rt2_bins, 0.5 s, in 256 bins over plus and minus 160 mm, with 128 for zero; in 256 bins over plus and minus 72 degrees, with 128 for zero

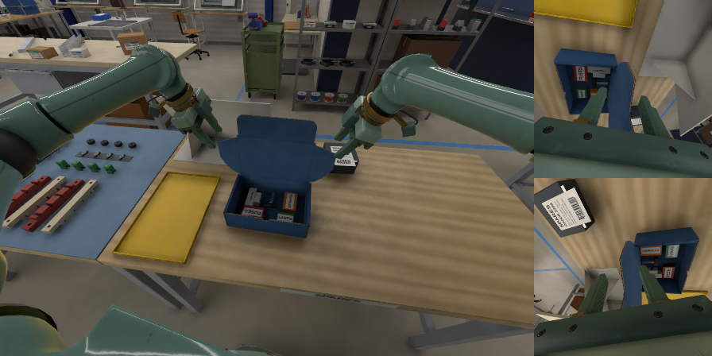R 605 -40 1097, 22 34 -92, -96 -11 -27, 50. L 550 306 1096, 28 -29 -92, 96 10 26, 51. Base. Head 17 46. Camera 127 23 1428, 67 20 -72, 28 -96 0

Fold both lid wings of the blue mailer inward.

0 128 128 128 128 128 128 139 133 128 128 128 128 128 137 128 128 128 128 128
